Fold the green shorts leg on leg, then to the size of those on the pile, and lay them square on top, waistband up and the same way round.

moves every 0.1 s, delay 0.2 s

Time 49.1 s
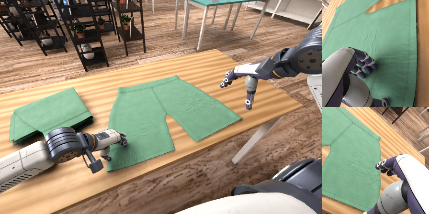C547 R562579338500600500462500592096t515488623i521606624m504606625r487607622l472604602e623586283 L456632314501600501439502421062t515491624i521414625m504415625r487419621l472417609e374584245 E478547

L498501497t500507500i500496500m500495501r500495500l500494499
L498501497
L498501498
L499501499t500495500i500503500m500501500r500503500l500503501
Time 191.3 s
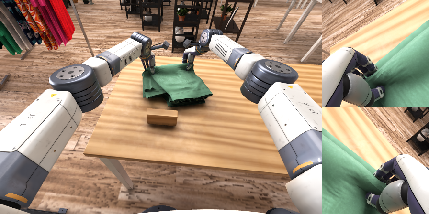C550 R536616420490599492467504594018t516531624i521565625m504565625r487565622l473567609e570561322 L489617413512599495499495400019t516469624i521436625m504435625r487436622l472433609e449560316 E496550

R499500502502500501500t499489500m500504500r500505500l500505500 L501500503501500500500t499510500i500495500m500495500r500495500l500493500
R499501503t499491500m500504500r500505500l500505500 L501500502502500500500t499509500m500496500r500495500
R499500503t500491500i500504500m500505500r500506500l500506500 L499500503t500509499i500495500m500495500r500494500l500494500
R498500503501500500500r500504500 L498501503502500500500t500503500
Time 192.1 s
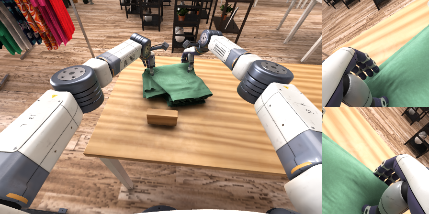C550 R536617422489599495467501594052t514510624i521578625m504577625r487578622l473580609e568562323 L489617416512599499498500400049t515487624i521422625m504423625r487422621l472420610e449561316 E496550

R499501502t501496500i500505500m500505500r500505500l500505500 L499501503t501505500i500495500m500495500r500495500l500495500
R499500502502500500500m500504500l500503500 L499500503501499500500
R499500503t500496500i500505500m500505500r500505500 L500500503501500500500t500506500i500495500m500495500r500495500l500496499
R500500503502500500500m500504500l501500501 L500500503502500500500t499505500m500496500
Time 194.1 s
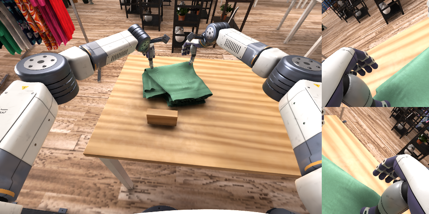C550 R536603423484598509467486594066t515506625i521587625m504587625r487587622l473586610e582557319 L489603415512598514499514401066t515494624i521413625m504413625r487413621l473410609e435553316 E496550

R501503492498500499500t500501500i500498500m500499500r500498500l500501499 L504504491498500500500t500496500i500502500r500502500l500502500
R501504490497500499500t500507500i500496500m500497500 L505506489497500500500t500490500i500505500m500502500
R501506488497500499500t500501500i500498500m500499500r500497500l499500499 L506508487496500500500t500497500i500501500m500501500r500503500l500503500
R501507488496500499500t500507499i500495500m500498500l499501499 L506509486496500500500t500493500i500505500m500504500
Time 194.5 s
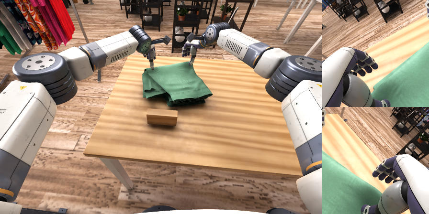C550 R536604420485599507467488594060t515510625i521584625m504586625r487586622l473584610e584557319 L490604413512599512499512401062t515492624i521415625m504414625r487414621l473412609e434553316 E496550

R501509489496500499500t500500499i500499500r500496500l499500498 L505510486495500500500t500499500i500501500m500500501r500504500l500503500
R500510490496500498500t500507499i500496500m500497500l499501498 L504511488495500500500t500494500i500504500m500501500
R500512492496500498500t499500500i500499500m500499500r500497500l499500498 L503512491496500500500t500501500i500502500m500504500r500503500l500503500
R500512494496500499500t500506500i500496500m500498500 L503512494496500500500t500496500i500503500m500502500
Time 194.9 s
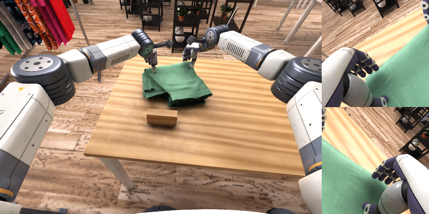C550 R536607415487599501467494594051t515516624i521579625m504583625r487582622l473582610e587557318 L493608407512599505499505400052t515485624i521419625m504416626r487418621l473416609e433554316 E496550

R500513496497500499500t500497501i500501500m500497500 L502512496497500500500t500502500i500501500m500504500
R501513497498500499500 L501512497498500500500m500502500
R501514498t500496500 L500513497
R500514498499500500500 L500512498499500500500
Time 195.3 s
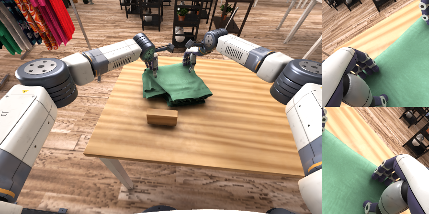C550 R536612413488599498467498594047t515517624i521578625m504581625r487580622l472582609e587558318 L493613404512599501499502400048t515484624i521421625m504420625r487420621l473418609e433556316 E496550

R499513499m500499500 L500511499
R500511500 L500509500
R500509500 L500509500i500499500
hold
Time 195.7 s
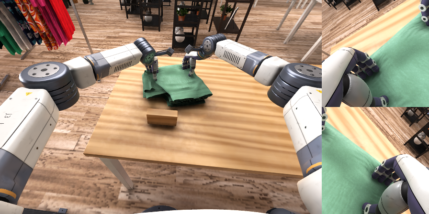C550 R536617413488599497467499594050t515515624i521579625m504580625r487580622l472582609e587561318 L493616404512599501499501400049t515485624i521421625m504421625r487420621l473418609e433559316 E496550

L500507501r500500501
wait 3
R500504501r500499500 L500504501
R500502501t500497500i500503500m500502500r500502500l500502500 L500502501t500503500i500496500m500496501r500498500l500497500
R500502502t500496500 L500502502r500497500e504497502
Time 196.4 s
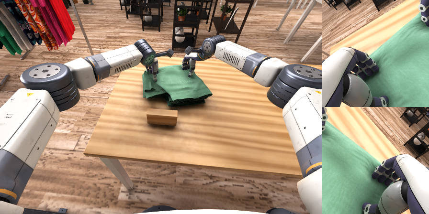C550 R536617413488599497467499594050t515515624i521579625m504580625r487580622l472582609e587562318 L494617404512599501499502400049t515486624i521421625m504421625r487420622l473418609e434559316 E496550

R500503503t500494500i500506500m500505500r500505500l500503500 L500503503t500506500i500494500m500493501r501495500l500497500
R499503503t500494500i500506500 L500503504i500494500m499493500r501495500l500498500
R499503503t500493500i500508500m500507500r500506500l500504500 L500503504t500504500i500492500m499491500r500493500l500496500
R499503504t500494500i500507500r501505499 L500503505i500492500m499492500r500493500l500497500
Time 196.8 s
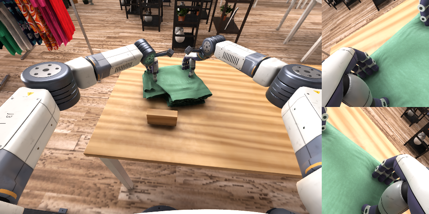C550 R536617413488599497467499594056t515511624i521582625m504582625r487583622l472585609e586562318 L493617405512599501499501400056t515490624i521418625m504418625r488417622l473415609e434559316 E496550

R499503505t500493500i500509500m500508501r501507499l500504500 L499503505499500500500t500504500i500491500m500491500r500492499l500496500
R499503505t500494500i500508500m500507501 L499503505i500492500m500492500
R499503504t500493500i501510500m500509501r500507500l501502499 L499504505t500505500i500491499m500491500r499493499l500497499
R499503504i501508499m500508500r499502501l500502499 L500504505t500503500
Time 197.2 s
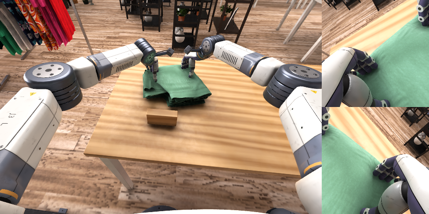C550 R536617414488599497467499594071t515503624i521589626m504588625r488591621l472591609e584562319 L493617406512599501499501400069t515494624i521410626m504410625r488408621l473410609e436559317 E496550

R499503505t500494500i501509499m500509500r499502501l500504499 L500504505t500504500i500493499m500492500r499495500l500495498
R498503505l500502500 L500504505
R499503505t501495499i500506499m500509500r500504500l500503499 L500504505t500504500i501495500m500492500r499495501l500496498
R499503504l500502499 L500503504r499497501
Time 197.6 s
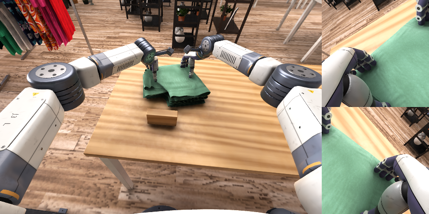C550 R535617415488599497467499594083t515497624i522597625m504594625r488593622l472594607e583562320 L493617407512599501499501400079t515498624i521403625m504405625r488403621l473407608e437559317 E496550

R499503504t500498500m500505500r500499500l500499500 L500503504t500505500i501496500m501493500r500497500l499495498
R499503504t500500501i500499501m500502500r499499500l500501500 L500502504i500498500
R499503504t500500501i500499501m500503500r500503500l499505498 L500502505t500504500i500498500m501494500r500497500l499494497
R499503504r500506500l499507497 L500502505
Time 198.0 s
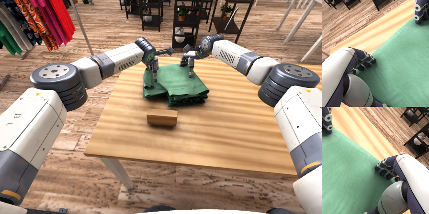C550 R535617416488599497467499594090t515494624i521601624m504597625r488595622l473592608e581562320 L494617408512599501499501400090t515503624i522398625m504399625r487399621l473405607e439560317 E496550

R499503504t500497499i500502500m500507500r500508500l499508496 L500502504t501504500i500497500m500495500r500496500l500496498
R499503504i499503500m499507500r499508500 L500502504
R499503504t500496499m499507500r499506499l500504498 L500502504i499500500m499499500
Ri500501500r499504499 Lt500498500i500499499m499499500r500504500l499500500
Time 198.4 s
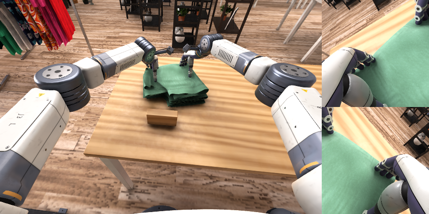C550 R535617417488599497467499594092t515493624i521601625m504599625r488601622l472598605e580562320 L493617409512599500499501400096t515508624i521395624m505393625r488395621l473401605e440560316 E496550

R500502501m500505500 L500500501t500492502i500502501m500502501r500505500l500501501
R500497501499500500500r500501500 L500496501t500488502i500504501m500504501r500505500
R500491501r500499500 L500491501t500489502i500504501m500505501
R500482501m500501499 L500483500m500503500
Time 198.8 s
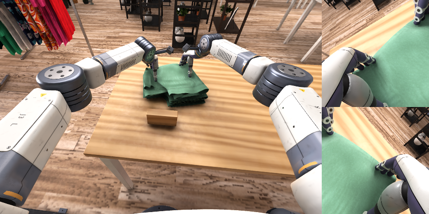C550 R534618418488599497467499594096t515490624i521603625m504604626r487606621l472602604e578562321 L493617410512599500499501400093t515504625i521398625m504394625r488398621l472400605e441560316 E496550

R501474500t500503501m500502500r500494500l500498501e504483501 L500475499t500499500r500502501l499500500
R501466497t500508502i500498501m500499500 L500466497t500503499i500499500
R501463494t500501500i500499500m500496500r500499500l500501500 L502462495t500513497i500497499r500497500l500496498e493479501
R501465493 L502465494t500512498i500497499
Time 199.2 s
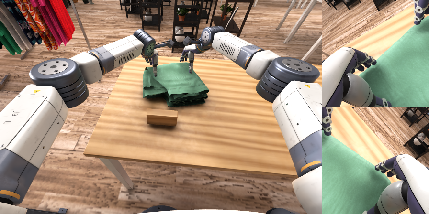C550 R535607417488599496467500594096t515493625i521602625m504607625r487601621l472600605e580556320 L494607409512599500499500400082t515497626i521401626m504398626r488401622l472403606e439555316 E496550

R502471494 L501472494
R501483496 L501484496
L500493499
hold
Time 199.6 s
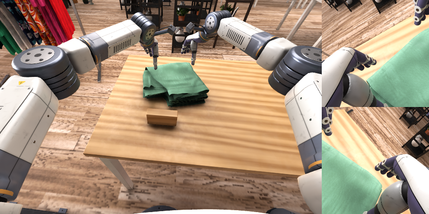C550 R535596415488599496467500594095t515492624i521602625m504603625r487602621l472600605e583551320 L494596407512599500499500400094t515509624i521401626m504398626r488397621l472398604e437549316 E496550

hold
hold
R503499494500499499500 L498499495500502500500
R506497487t500499500i500501500r500501500 L496498489500503501500i500496499r500499500
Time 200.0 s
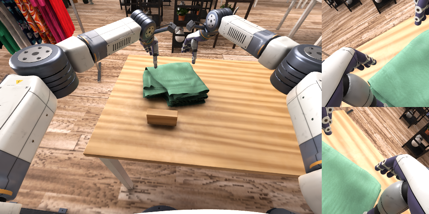C550 R535595415488599496467500594096t515492624i521602625m504602625r487602621l473600605e584550319 L494595407512599500499500400094t515509624i521401626m504398626r488397621l472398604e437548316 E496550

R509495481501498499500 L493496484500504501500
R511495478501497499500m500501500l500502499 L493495481500505501500t500501500m500499500e474492495
R514495475500497499500 L491494479500505501500
R514494472500497499500r500501500l499502499 L490494477500506501500i500499500
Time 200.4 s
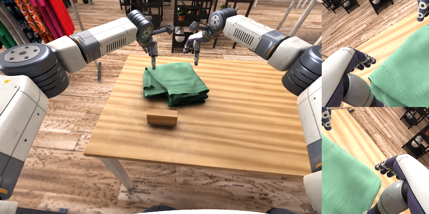C550 R538594408490599497464499593096t515490624i521603625m504603625r487603621l473600604e593549316 L492594401511599500494500400096t515509624i521398625m504397626r488396621l472398604e428547315 E496550

R515493469500497499500 L490494475500507502500
R516493467501496498500t500499500i500501500m500501500r500501500l500501499 L489493474500507502500t500501500m500499500r500499500l500499500
R517493466500496498500e531493476 L489492473500507502500
R518492465500496498500m500501500r500501500 L488491471500508502500i500498499r500499500
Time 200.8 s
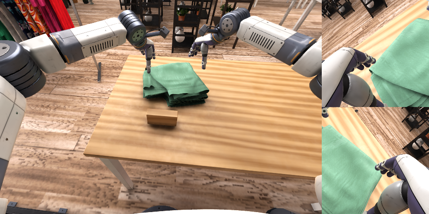C550 R544592398492600497461499592096t515490624i521603625m504603625r487604621l472602603e603549310 L488592393508600500486501401096t515509624i521398625m504397626r488396621l472398603e420545313 E496550

R518492464500496499500 L488492470500508502500
R518492463500495499500t500499500i500502499m500501500r500501500l499504498 L487492470500508502500t500501500i500497499m500499500r500499500l499498499e474492487
R518492464501495498500 L487493470500508502500e473492485
R518492465501496498500i500503499m500501500r500501500 L488492471500508502500r500499500l500498499
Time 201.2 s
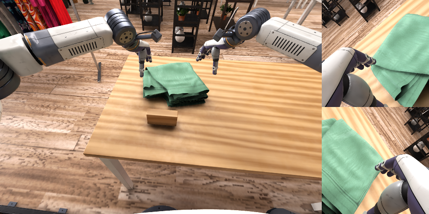C550 R551589383494600498456499590096t515490624i521603625m504604625r487605621l473600605e615547300 L483589381506600500475501403096t515510624i521400626m504396626r488395621l473399604e408543308 E496550

R517493465500496498500 L488493472500508502500i500497499m500499499
R517493466500496498500t500499500m500501500 L489493473500508502500l500499499
R516493469500496499500 L489493474500507501500t500501500
R515493471500497499500r500501500 L490493476500506501500m500499500r500499500
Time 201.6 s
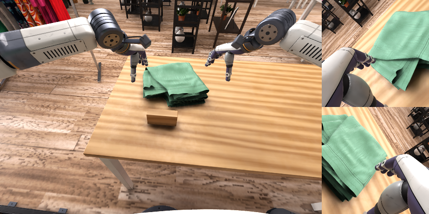C550 R558586369497600499450499587096t515489623i521604625m504605625r487606621l472604603e625547288 L478586369503600500464501407096t515511623i521396625m504395625r487394621l472397603e398541303 E496550

R514494473500497499500 L491494478499506501500
R512495476500497499500 L492495480499506502500
R510496481500498499500 L493496484500505502500
R508497484500498499500 L494497487500503501500e491495491
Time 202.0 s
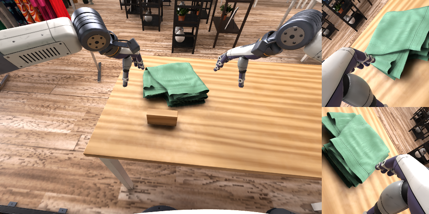C550 R564583357499600500446499584096t515488623i521604625m504606625r487607621l472604603e632547277 L474583359501600500456501410096t515512623i521395625m504394625r487393621l473399604e390540297 E496550

R505498491 L497498492
hold
R500500500
L500501501500501500500
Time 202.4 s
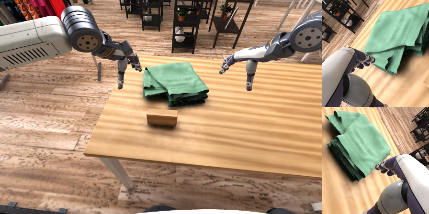C550 R567581352500600500445500583096t515488623i521604625m504606625r487607621l472604603e635548271 L472581355500600500453500412096t515512623i521395625m504394625r487393621l473399604e387538294 E496550

hold
L500500500500500500500
L501501502500501500500t500499500m500501500r500501500
L502503506500503500500
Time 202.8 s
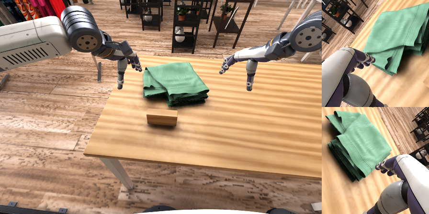C550 R567581352500600500445500583096t515488623i521604625m504606625r487607621l472604603e635548271 L472581355500600500452500412096t515512623i521395625m504394625r487393621l473399604e387538294 E496550

L504506510500505500500t500498500i500501500m500502500r500503500l499498499
L505507513500507500500m500502500
L506508514500508500500t499495502i500501500r500503500l499500500
L506509515500509500500t500491503i500501500m500502500
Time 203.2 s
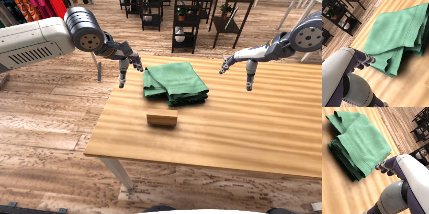C550 R567581352500600500445500583096t515488623i521604625m504606625r487607621l472604603e635548271 L473583358500600500447500415096t516510623i521399626m504396625r488396621l472399604e389540295 E496550

L506510516500510500500t500497501i500500499m500505500r500504500l500501501
L506511517500510500500
L506512517500511500500t500500499m500505500r500505500l500502501
L507513518500512500500t500498499r500503500l500502501
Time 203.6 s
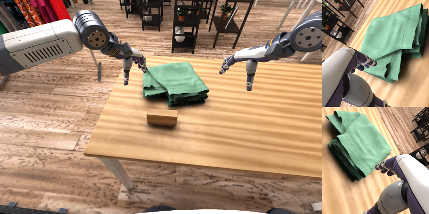C550 R567581352500600500445500583096t515488623i521604625m504606625r487607621l472604603e635548271 L476587365500600500436500423087t515505625i520405627m504400625r488400621l472401605e392543299 E496550

L507513517500512500500t500497499i501502498m500505500r500505500l500502501
L507513517501513500500t499500500i500498499m500501500r500503500l500502501
L506514516501513500500t500494501i500497499m500503500r500504500l500503501
L506514515500513499500t500495500i500500499m500504500r500503500l500504501
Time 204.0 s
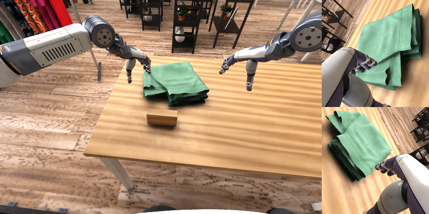C550 R567581352500600500445500583096t515488623i521604625m504606625r487607621l472604603e635548271 L478592371499600500425499434082t515502624i521406627m504405625r488405621l472403606e396547302 E496550

L506514514500513500500t500496500i500509499m500505500r500505500l500502501
L505514513500513500500t500498499m500505500l500503502e517510509
L505514512500513500500t500496500i500503500m500505501r500505500l500505502e517509508
L504513511500512500500t500496500i500503500m500505500
